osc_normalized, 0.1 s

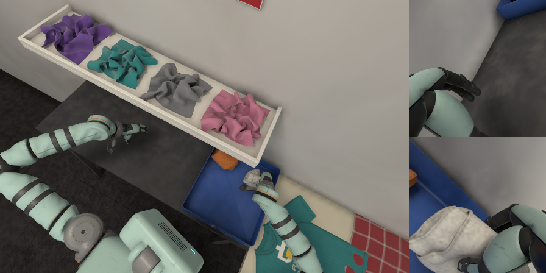R 609 -226 878, 8 0 -100, 99 -9 9, 19, tips 13 23 105, 18 55 106, 4 55 105. L 513 327 908, 6 -3 -100, -88 46 -7, 67, tips 13 0 105, 18 -79 105, 4 -80 105. Base. Camera 227 -36 1776, 45 11 -89, 45 -88 12

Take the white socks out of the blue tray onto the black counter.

[-0.066, 0.018, 0.080, -0.002, -0.019, -0.028, 0.90, -0.005, 0.004, -0.006, 0.000, 0.000, 0.000, 0.000, 0.000, 0.000, 0.000, 0.000, 0.000, 0.000, 0.000, 0.000, -0.66, 0.000, 0.000, 0.000, 0.000, 0.000, 0.000, 0.000, 0.000, 0.000, 0.000, 0.000, 0.000]
